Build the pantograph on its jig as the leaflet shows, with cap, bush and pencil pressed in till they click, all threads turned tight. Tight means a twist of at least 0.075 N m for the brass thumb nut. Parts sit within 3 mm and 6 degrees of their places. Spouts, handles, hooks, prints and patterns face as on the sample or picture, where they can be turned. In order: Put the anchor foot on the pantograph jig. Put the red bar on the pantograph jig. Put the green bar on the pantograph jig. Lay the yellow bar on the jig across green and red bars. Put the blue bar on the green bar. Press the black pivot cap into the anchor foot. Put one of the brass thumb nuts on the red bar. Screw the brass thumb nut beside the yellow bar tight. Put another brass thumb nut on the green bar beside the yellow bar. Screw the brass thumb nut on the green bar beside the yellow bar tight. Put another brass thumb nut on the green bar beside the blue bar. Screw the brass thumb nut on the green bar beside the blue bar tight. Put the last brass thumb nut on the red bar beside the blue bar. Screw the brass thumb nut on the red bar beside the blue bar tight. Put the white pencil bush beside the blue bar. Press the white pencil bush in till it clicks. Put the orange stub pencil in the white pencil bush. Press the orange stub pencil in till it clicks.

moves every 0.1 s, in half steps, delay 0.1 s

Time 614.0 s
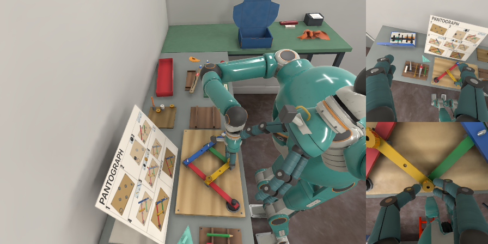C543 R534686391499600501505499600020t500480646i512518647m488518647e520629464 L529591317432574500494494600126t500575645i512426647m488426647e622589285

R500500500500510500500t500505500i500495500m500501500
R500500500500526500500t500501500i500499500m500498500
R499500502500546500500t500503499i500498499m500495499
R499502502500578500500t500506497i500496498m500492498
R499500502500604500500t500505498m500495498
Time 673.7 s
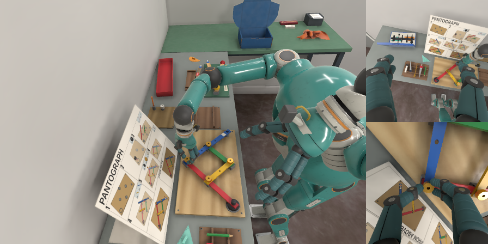C543 R490685397499600501565502424014t500484645i512515646m488517647e521634464 L529591317432574500494494600126t500575645i512426647m488426647e622589285

R500500500502618501500
R500500500502618501500
R501500498500618500500
R501500498500618500500
R501500498500618500500e501504498
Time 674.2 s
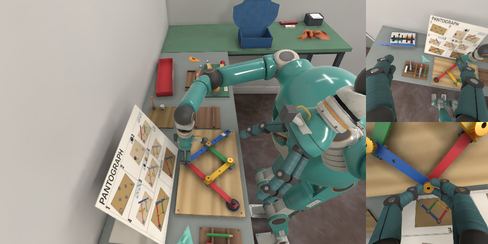C543 R490685397499600502462501407014t500485645i512515646m488517647e521637463 L529591317432574500494494600126t500575645i512426647m488426647e622589285

R499500497500618500500
R498500499502618501500
R498500499502618501500
R498500499500618500500
R498500499500618500500
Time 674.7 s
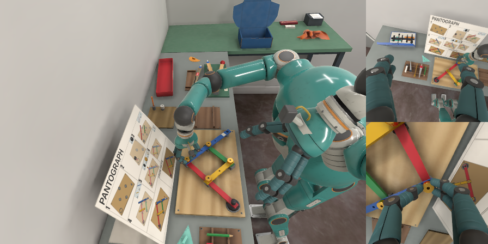C543 R490685396499600502400500491014t500484645i512514646m488517647e522639462 L529591317432574500494494600126t500575645i512426647m488426647e622589285

R498500499502618501500e502506497
R497500501502618501500
R497500501500618500500e501504498
R497500501500618500500e500494500
R497500501502614501500
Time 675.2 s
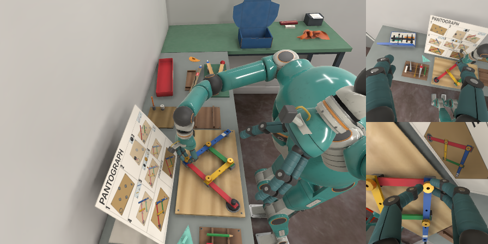C543 R490686395500600502446498584014t500484645i512514646m488517647e522640461 L529591317432574500494494600126t500575645i512426647m488426647e622589285

R497500501502594501500
R497500501500568500500
R498498499499538502500
R500498500
R500500500500502500500
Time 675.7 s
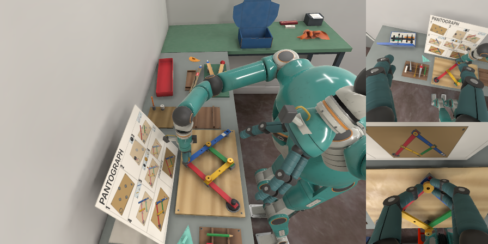C543 R489685395499600502507498600014t500484645i512514646m488517647e522642460 L529591317432574500494494600126t500575645i512426647m488426647e622589285

R500500500
Rt500507498i500497499m500494498
R500500500500498500500t500502499i500499499m500498499
R500500500500492500500t500499500i500501500m500501500
R500500500500474500500t500498500i500502500m500502500e497490505
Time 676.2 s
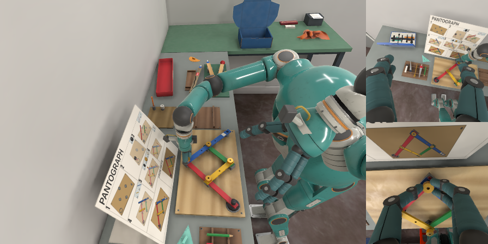C543 R489685396499600502506498600015t500483645i512515646m488518647e522642460 L529591317432574500494494600126t500575645i512426647m488426647e622589285

R500500500500452500500t500497500i500503500m500503500
R503498499500422500500t500496500i500504500m500504500
R503498499498396499500t500495500i500506500m500504500
R503500499498384499500m500502500
R503502502500382500500t500498500e498486506
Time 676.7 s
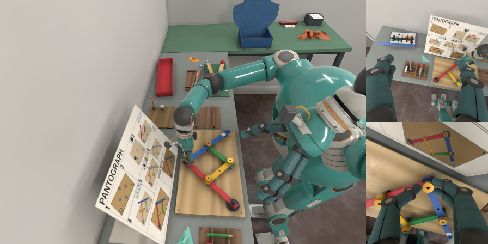C543 R490685396499600502443498582026t500478646i512520646m488522647e522639461 L529591317432574500494494600126t500575645i512426647m488426647e622589285

R503500502500382500500
R502498501500382500500
R502502501501382498500
R501500503499382497500
R499500504498382499500e496488507
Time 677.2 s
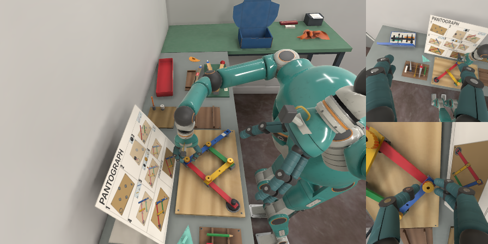C543 R490685396499600502401499488028t500477646i512522646m488523647e521637463 L529591317432574500494494600126t500575645i512426647m488426647e622589285

R501500503498382499500
R499500502500384500500
R496498502500384500500
R499500502500382500500
R499500502498382499500e498488503
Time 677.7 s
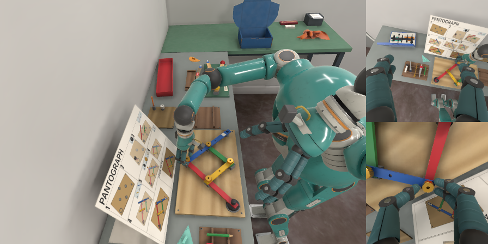C543 R490685397499600502465501406028t500477646i512522646m488523647e521635464 L529591317432574500494494600126t500575645i512426647m488426647e622589285

R497500501498382499500
R497500501500382500500
R498500499500382500500
R497500498500382500500
R497500498500382500500e499488497
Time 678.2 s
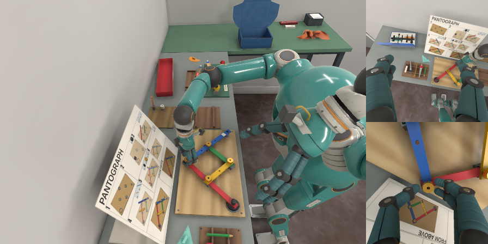C543 R489685397499600501567502426028t500477646i512522646m488523647e521633464 L529591317432574500494494600126t500575645i512426647m488426647e622589285

R499500497501382498500
R499500497500382500500
R499502497498382499500
R499500497498382499500
R501500498500388500500e499490497
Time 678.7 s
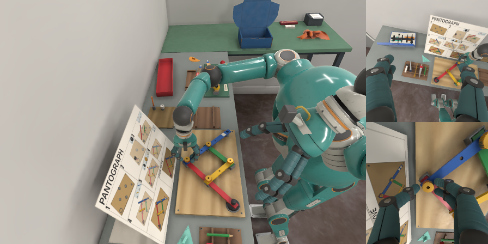C543 R489685396499600501597500525028t500477646i512522646m488523647e521632463 L529591317432574500494494600126t500575645i512426647m488426647e622589285

R501500498500408500500
R500500500500434500500t500504500i500496500m500494499
R501500498500462500500t500505500
R500500500500482500500t500505500i500496500m500494500
R500500500500498500500t500505500i500496500m500495500
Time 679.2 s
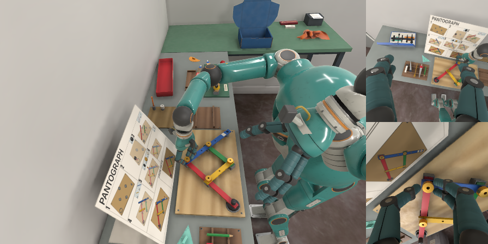C543 R489685396499600502563499578021t500480646i512519646m488518647e521630463 L529591317432574500494494600126t500575645i512426647m488426647e622589285

R500500500500510500500t500505500i500496500m500501500
R498500499500530500500t500501500i500496500
R497500501500554500500t500502499i500499500m500497499
R499500502500584500500t500505498i500497499m500494499
R501500503502604501500t500507497i500496498m500492498e499500504
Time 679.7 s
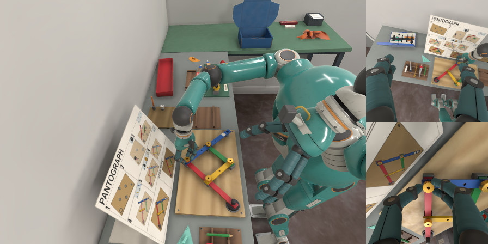C543 R489685396499600502582500557017t500483646i512516647m488518647e521631463 L529591317432574500494494600126t500575645i512426647m488426647e622589285

R501500503502614501500
R501500503502618501500t500507497i500495498
R501500503500618500500t500508497m500493498
R502500501500618500500e501502503
R502500501502618501500
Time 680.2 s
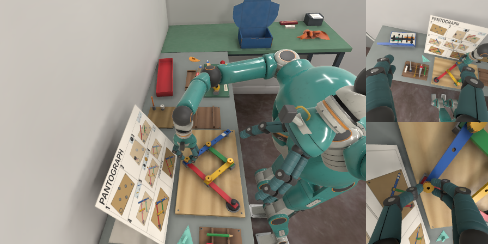C543 R489686397500600502590501456015t500484645i512516646m488517647e521632464 L529591317432574500494494600126t500575645i512426647m488426647e622589285

R502498501502618501500i500495498
R503500499500618500500
R503500499499618502500
R503500499502618501500e500502500
R503500499502618501500
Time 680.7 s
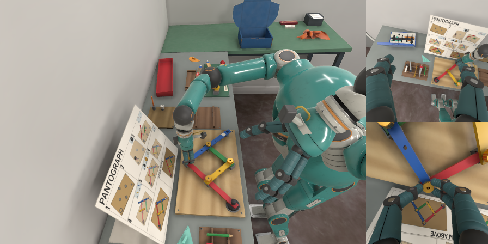C543 R490686397499600501502501400014t500484645i512515646m488517647e521634464 L529591317432574500494494600126t500575645i512426647m488426647e622589285

R501500498502618501500
R501500498500618500500
R501500498500616500500
R499500497500618500500e501504498
R499500497502618501500
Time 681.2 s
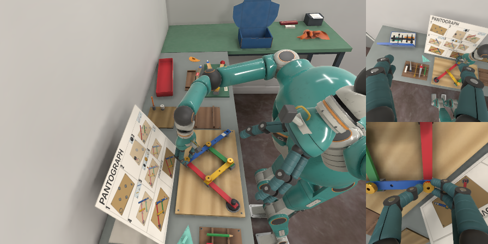C543 R490686396499600502412500452014t500484645i512515646m488517647e521636463 L529591317432574500494494600126t500575645i512426647m488426647e622589285

R499498497502618501500
R498500499499618502500
R497500498499618502500
R497500498500618500500e503506495
R496500499502618501500
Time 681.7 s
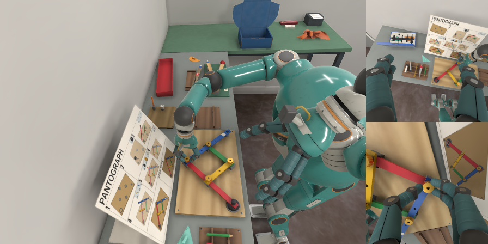C543 R490686396499600502417499556014t500484645i512515646m488516647e522639462 L529591317432574500494494600126t500575645i512426647m488426647e622589285

R496500499502618501500
R497500501500614500500
R497500501500594500500
R497500501500568500500e500502500
R497500501499538502500t500507498i500497500
